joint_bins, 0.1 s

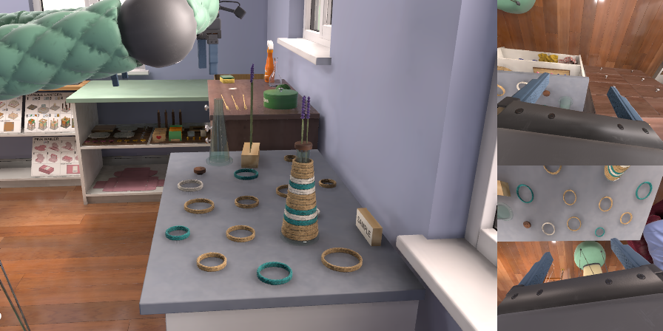R joints 104 28 -85 99 -76 99 -107, 740 -3 414, 0 0 -100, 0 -100 0, 110. L joints 21 96 -11 126 95 -92 15, 547 544 309, 9 4 -99, 33 94 7, 110. Torso joints 627. Base. Camera 462 -1205 574, 29 90 -33, 95 -31 0

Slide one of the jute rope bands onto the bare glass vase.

128 128 128 128 128 128 128 255 125 124 126 129 119 131 117 255 128 128 128 128
